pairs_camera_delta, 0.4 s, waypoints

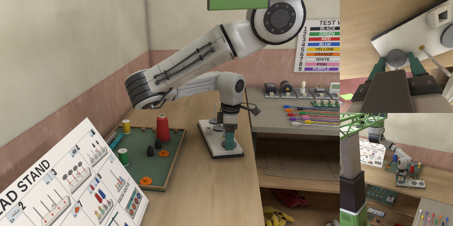R 220 107 1045, 4 93 38, 17 -38 91, 66. Base. Camera 548, -4 -92 -38

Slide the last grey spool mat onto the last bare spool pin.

position x=-29 y=-22 z=-19 rotation rx=-0.9 ry=-8.6 rz=-0.2 | base forward=+0 left=+0 turn_left=+0.0
